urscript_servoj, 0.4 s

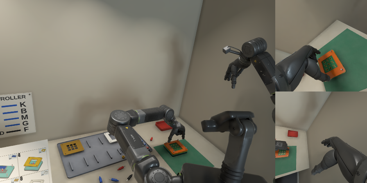R joints 148 8 -78 42 -94 106 -145, 545 -85 1293, 0 0 -100, 100 -1 0, 96, tips 15 -12 123, 21 106 124, 4 106 125, -13 107 122, -28 104 102. L joints 116 41 -104 93 106 -49 -8, 575 109 881, 0 0 -100, -56 83 0, 63, tips 15 7 124, 15 -100 125, 6 -43 75, -10 -40 66, -22 -39 60. Torso joints 163. Base. Camera -459 280 1599, 92 8 -39, 14 -99 10
servoj([2.5828, 0.1410, -1.3615, 0.7371, -1.6345, 1.8505, -2.5325]) # right
rq_move(0) # right
set_thumb([0.015, -0.012, 0.123]) # right
set_index([0.021, 0.106, 0.124]) # right
set_middle([0.004, 0.106, 0.125]) # right
set_ring([-0.013, 0.107, 0.122]) # right
set_little([-0.028, 0.104, 0.102]) # right
servoj([2.0305, 0.7166, -1.8065, 1.6239, 1.8443, -0.8568, -0.1331]) # left
rq_move(87) # left
set_thumb([0.015, 0.007, 0.124]) # left
set_index([0.015, -0.100, 0.125]) # left
set_middle([0.006, -0.043, 0.075]) # left
set_ring([-0.010, -0.040, 0.066]) # left
set_little([-0.022, -0.039, 0.060]) # left
set_torso([0.163])
set_base([0.000, 0.000, 0.0000])

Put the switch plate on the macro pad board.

servoj([2.5828, 0.1416, -1.3613, 0.7384, -1.6345, 1.8507, -2.5317]) # right
servoj([2.1154, 0.9210, -1.8928, 1.7768, 1.7385, -0.8414, 0.0451]) # left
rq_move(165) # left
set_thumb([0.016, -0.015, 0.107]) # left
set_index([0.015, -0.082, 0.113]) # left
set_little([-0.021, -0.039, 0.060]) # left
set_base([0.000, 0.000, -0.0002])
